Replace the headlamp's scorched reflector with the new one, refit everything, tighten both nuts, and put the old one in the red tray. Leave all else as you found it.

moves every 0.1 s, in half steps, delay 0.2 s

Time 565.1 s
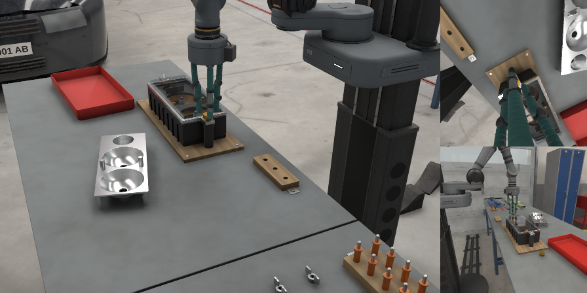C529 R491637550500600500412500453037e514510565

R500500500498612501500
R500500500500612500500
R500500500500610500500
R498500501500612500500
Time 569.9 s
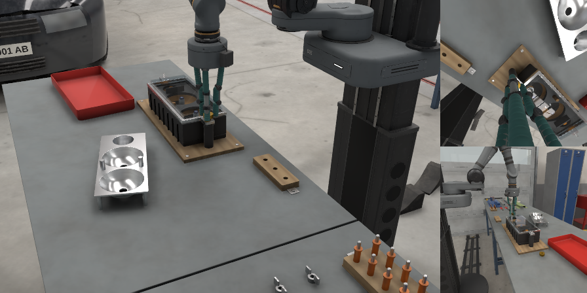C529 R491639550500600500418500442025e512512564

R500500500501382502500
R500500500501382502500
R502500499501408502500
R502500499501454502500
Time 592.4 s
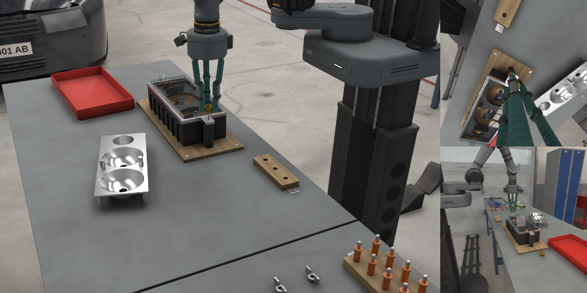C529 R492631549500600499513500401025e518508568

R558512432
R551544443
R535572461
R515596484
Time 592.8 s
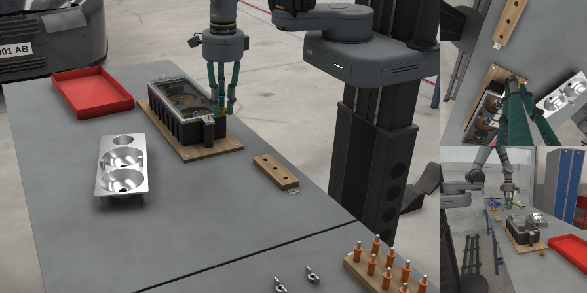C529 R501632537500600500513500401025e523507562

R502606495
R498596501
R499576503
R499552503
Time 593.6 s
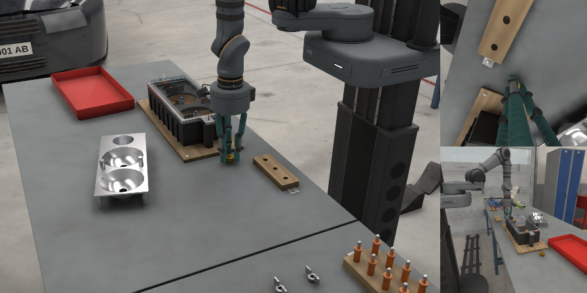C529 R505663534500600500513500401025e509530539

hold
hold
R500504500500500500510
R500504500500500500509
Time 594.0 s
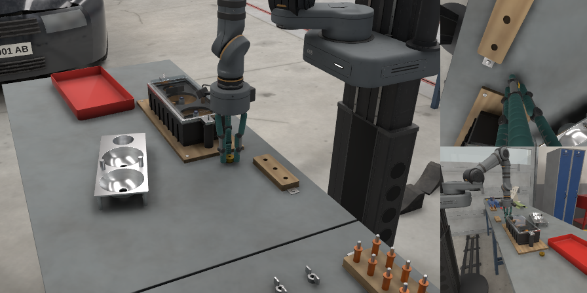C529 R505663534500600500513500401025e511531542

hold
hold
hold
hold
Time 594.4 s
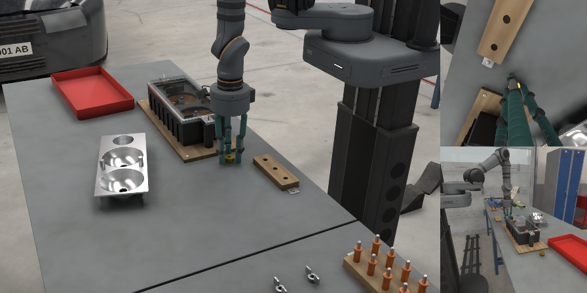C529 R505663534500600500513500401034e510531541

R501474502
R500446500e527454537
R500418500e536436551
R501402502
R500398500
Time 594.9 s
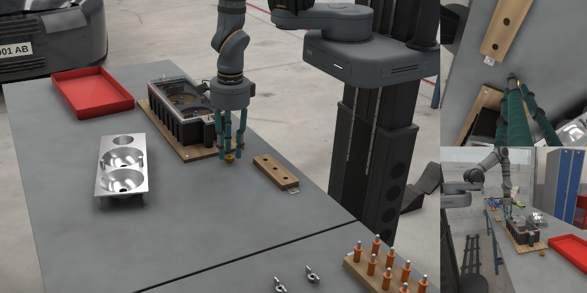C529 R504656534500600500513500401034e515523548

R502408499502498499495
R501434502516496503500
R495462504531496508500
R491484503543494512500
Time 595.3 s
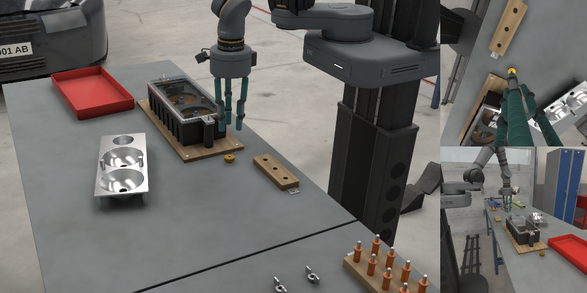C529 R505637534499600500513500401034e522511557

R489494504552492515500
R488496507558490519500
R488498507559490521500
R489498506558490519500
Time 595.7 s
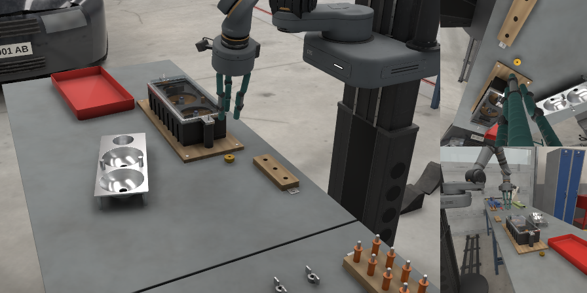C529 R503631536490594533517534408029e527515539

R489500506558490519500
R489500506558488519500
R489500506556488520500
R489500504556490518500
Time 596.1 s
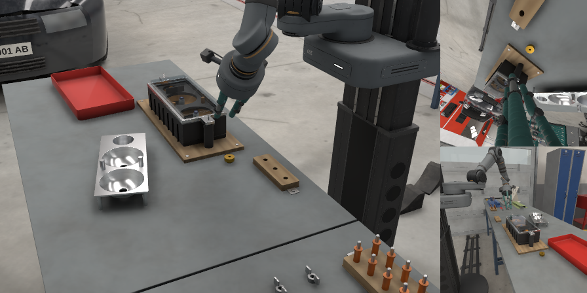C529 R500630537476570567516571432029e530531514

R489500504556490518500
R489502504556488518500
R491508503551488517500
R493522505539492513500
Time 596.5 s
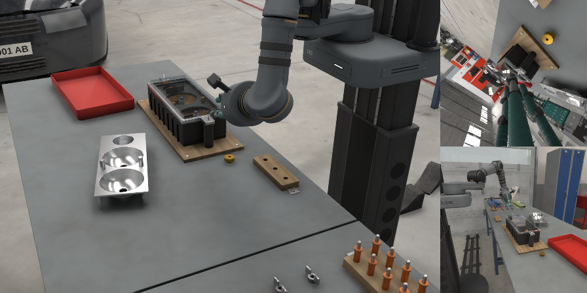C529 R498630538465538585511592463029e533549500

R494536507527494509500
R494544507514496503500
R498544505504498500500
R499528503
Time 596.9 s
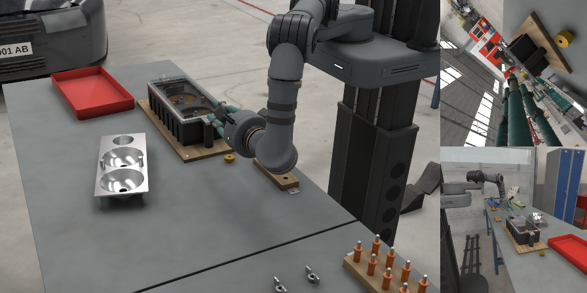C529 R496636539457506590502600495029e535578492

hold
hold
hold
hold
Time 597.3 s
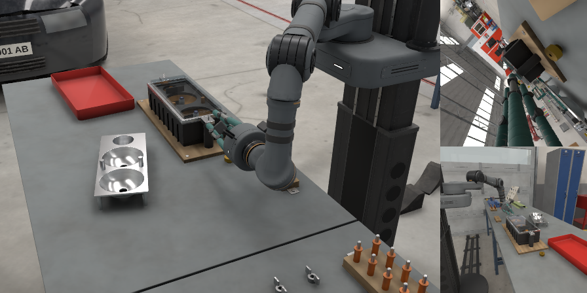C529 R496641539457505590502600496029e535582492

hold
hold
R494514507
R490528512
R487530516
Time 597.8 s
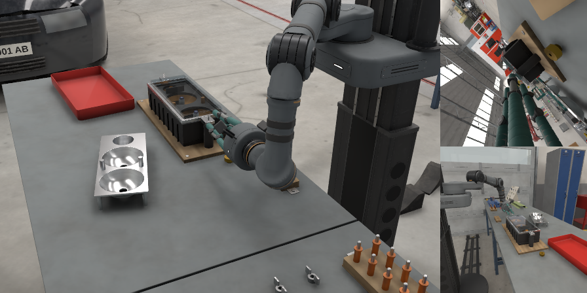C529 R496641539457505590502600495029e535582492

R487524518
R488514519
R490506519
R493502511
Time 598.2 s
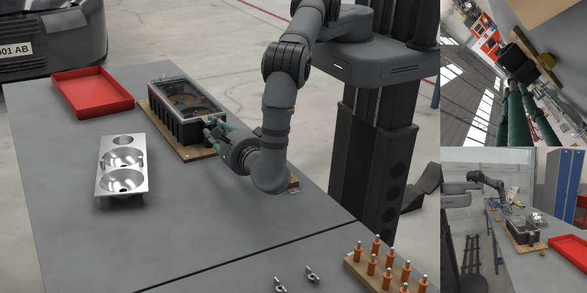C529 R493647543457505590502600496029e532587494

hold
R500500500
R500500500500500500495
hold
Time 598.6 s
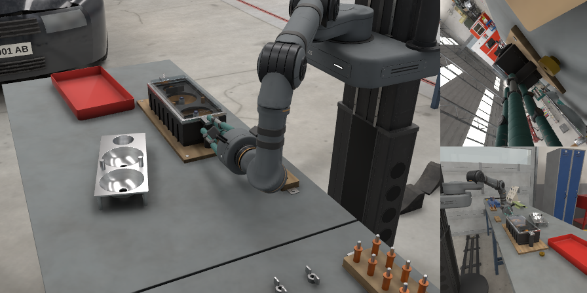C529 R492647545457505590502600495029e531587495

hold
hold
R500500500
R499500503
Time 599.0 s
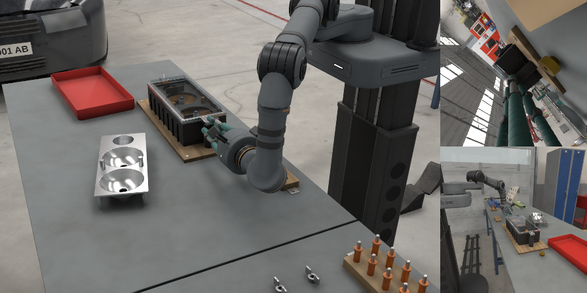C529 R492647545457505590502600495025e531587495

R496498506
hold
hold
R499492503
R500484500
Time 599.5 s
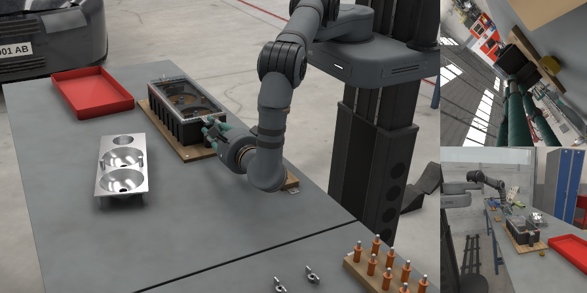C529 R492647545457506590502600495025e531586495

R500478500
R500478500
R500480500
R501484502
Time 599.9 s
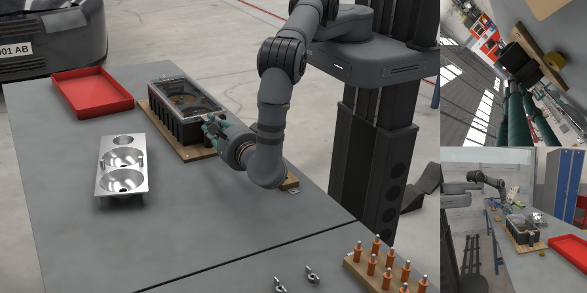C529 R492644545457506590502600495025e531582495

R500490504
R496498508
R492502514
R492502518
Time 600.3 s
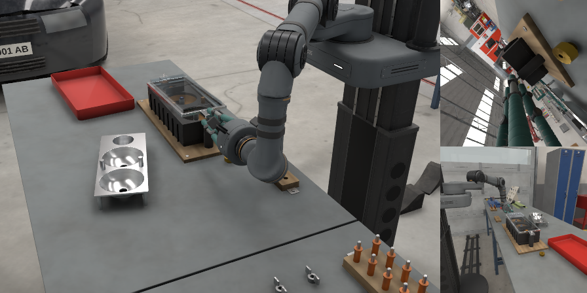C529 R492641546457506590502600495025e530580495

R493502515
hold
hold
hold
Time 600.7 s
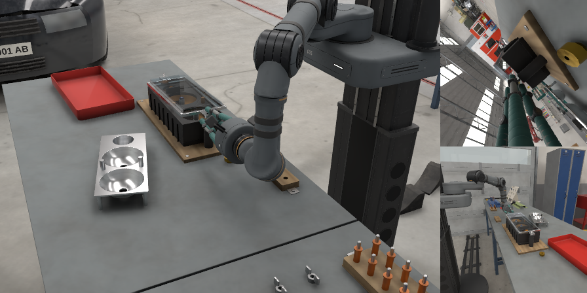C529 R491641548457505590502600495025e529581496

R495500510
R492502518
R491504521
R491502516
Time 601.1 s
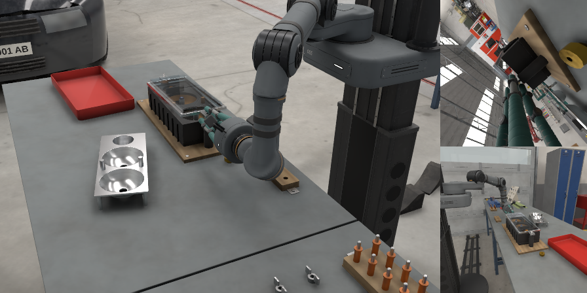C529 R490642550457505590502600495025e528580496

R497494510
R500488504498500501500
R499482503496500500500
R498480501494500500500
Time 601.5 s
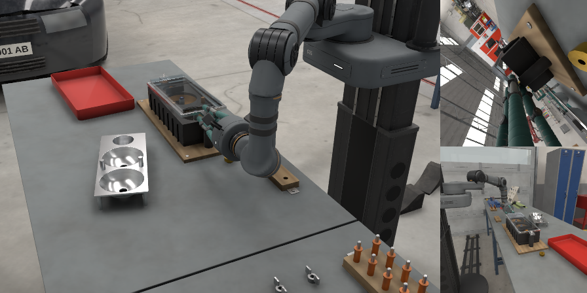C529 R489641552457506590502600495025e526579497

R496478501483502523500
R496478500471506547500e496472517
R493480498467508559500
R493484498470508556500
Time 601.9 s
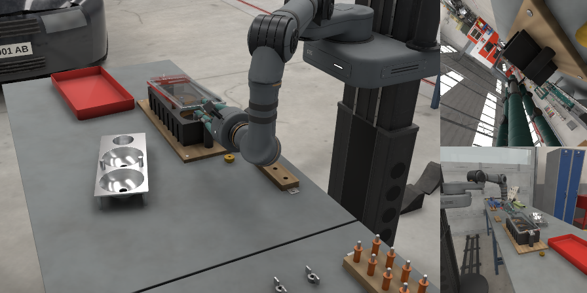C529 R488636552457510590485597482025e526571499

R497490497481506535500
R499496498494502513475
hold
hold
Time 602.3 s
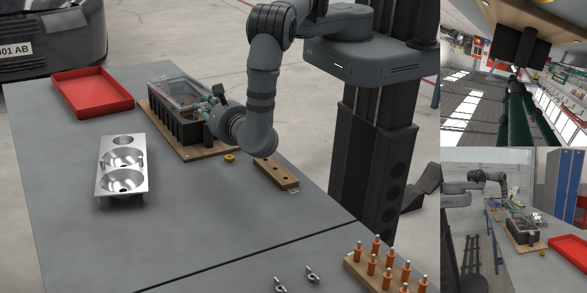C529 R487634552457512590459586469024e525568501

hold
hold
hold
hold
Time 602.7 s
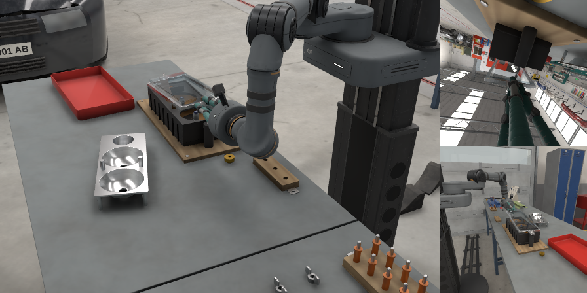C529 R487634552457512589459586469016e525569501

hold
hold
hold
R500498500503500503500
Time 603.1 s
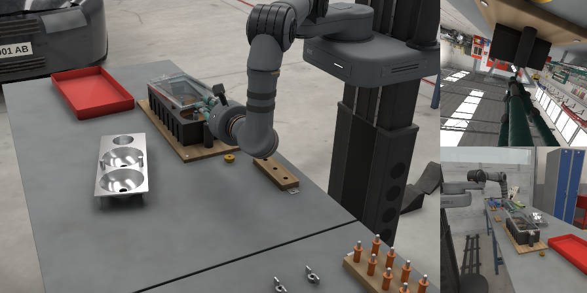C529 R487634552457512590459586469015e525569501

R501498497507500506500
R501496497510500509500
R504494499512498510500
R502494499512498510500
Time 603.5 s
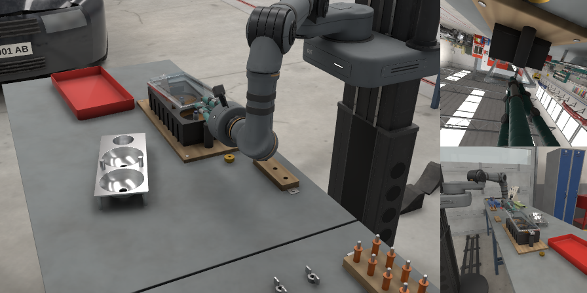C529 R487634552457510590457585470015e525570500

R504492499510498509500
R507486491509496507500
R511480477510490505500
R524484455507482502500
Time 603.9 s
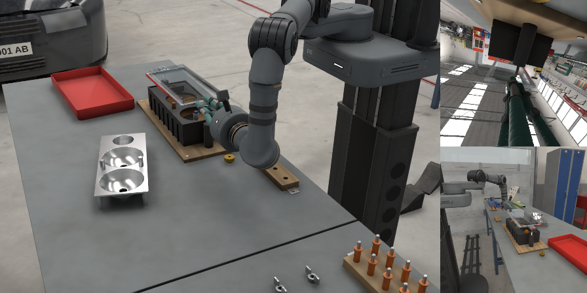C529 R488632550455501589452584475015e527575498

R536492431504472500500
R548496412506464500500
R556498403506460500500
R560498399506458500500
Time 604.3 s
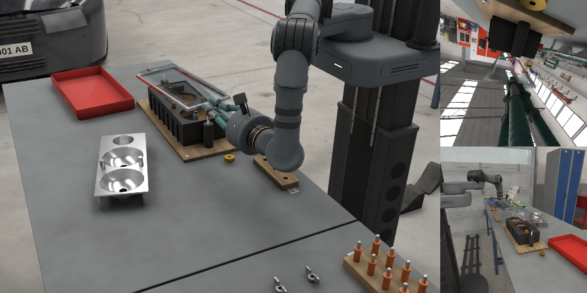C529 R495630537438498579458585468015e543574491

R564498402504458500500
R570498406504458500500
R575498410503460501500e613500501
R581498414503460503500
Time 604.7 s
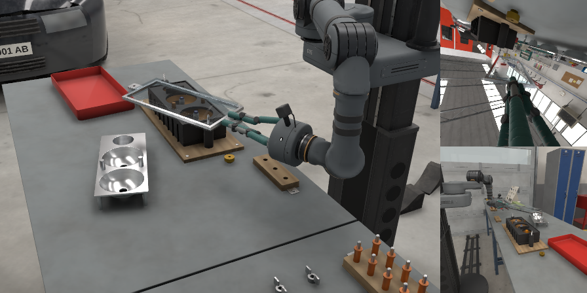C529 R508631515416498554471586459015e570574486

R586498421503460503500
R592498425501458504500
R596498430501458502500
R600498437501460502500
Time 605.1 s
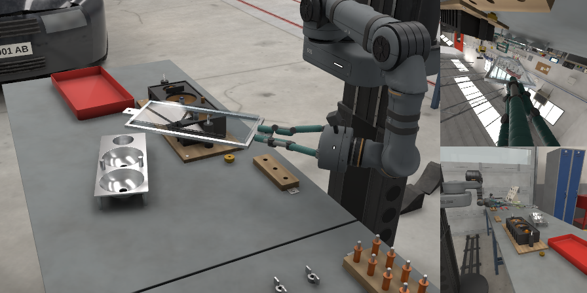C529 R527630496403498526486587452015e594574488

R602498443499462503500
R605498450497460503500
R610498457497460503500e590508552
R612498463497460503500
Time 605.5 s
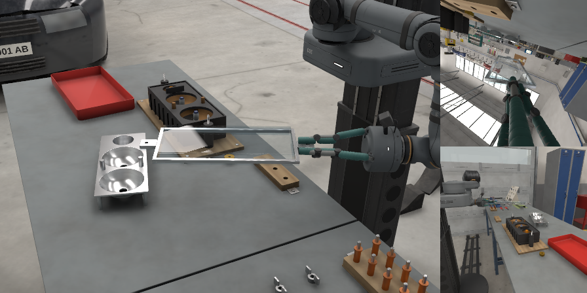C529 R547631485400499499500586450015e612573494

R612498467497462503500
R602504471497466503500
R585516475497472503500
R555540482497480503500
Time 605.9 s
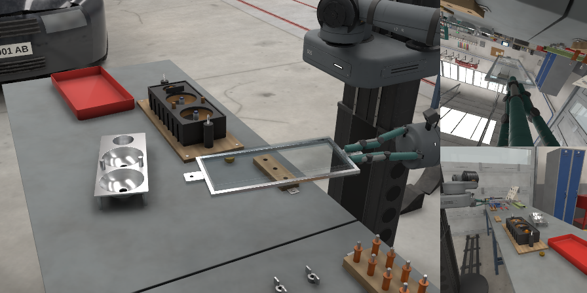C529 R574631476406499467516585450015e634574508

R531564491497488503500
R511584496
R503594497
R498590501
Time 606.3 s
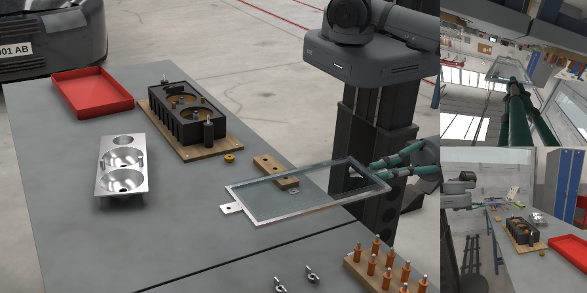C529 R582644473410497458520585451015e640589511

R498578501500498500500e482578515
R500558500e482556515
R498540501500498500500e489540511
R500528500500498500500e498530505
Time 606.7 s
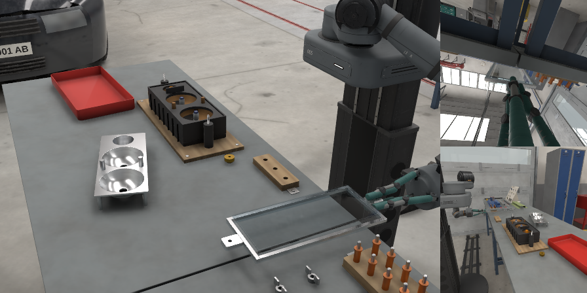C529 R582661473409498458521585451015e637606513

R500522500500500500500e497522503
R498512501
hold
hold
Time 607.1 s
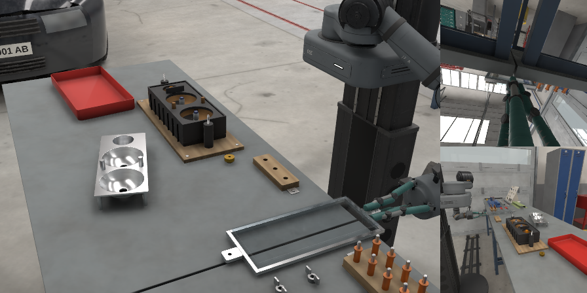C529 R582666473410498457522584450015e636610514

R498502501502500499523
hold
hold
hold
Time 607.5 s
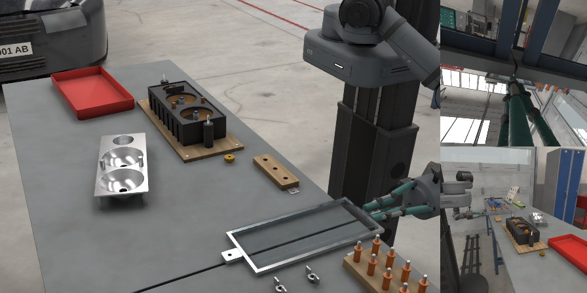C529 R582666473410499457522584450023e636610514

hold
hold
hold
hold
